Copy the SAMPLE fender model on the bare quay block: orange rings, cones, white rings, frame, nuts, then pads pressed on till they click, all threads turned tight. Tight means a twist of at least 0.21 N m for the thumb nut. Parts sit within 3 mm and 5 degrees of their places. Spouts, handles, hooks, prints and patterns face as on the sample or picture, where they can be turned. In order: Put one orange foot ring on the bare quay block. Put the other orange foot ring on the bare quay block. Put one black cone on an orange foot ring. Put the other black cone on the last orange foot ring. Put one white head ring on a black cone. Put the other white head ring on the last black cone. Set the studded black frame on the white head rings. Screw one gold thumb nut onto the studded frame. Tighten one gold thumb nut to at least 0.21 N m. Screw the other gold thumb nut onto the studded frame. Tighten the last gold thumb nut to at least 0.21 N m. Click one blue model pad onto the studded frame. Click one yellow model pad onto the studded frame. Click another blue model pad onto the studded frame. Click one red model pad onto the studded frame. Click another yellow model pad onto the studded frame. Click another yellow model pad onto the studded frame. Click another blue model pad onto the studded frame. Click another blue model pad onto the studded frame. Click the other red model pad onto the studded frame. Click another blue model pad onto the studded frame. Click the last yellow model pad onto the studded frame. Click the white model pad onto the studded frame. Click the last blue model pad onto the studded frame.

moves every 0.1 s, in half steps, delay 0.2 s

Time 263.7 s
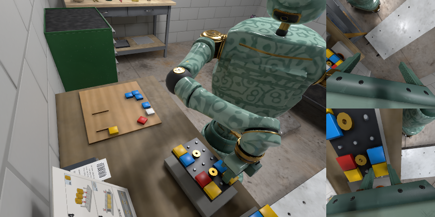C541 R562630318500600500584500554037e519579375 L652595287500600499592500460110e707566327

R500518500
R500524500
R500528500
R500530500
hold
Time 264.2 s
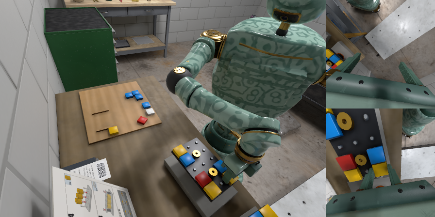C541 R562630318500600500584500554038e519579375 L652595287500600499592500460110e707566327

hold
R500514500
R500504500
R500500500
R500496500
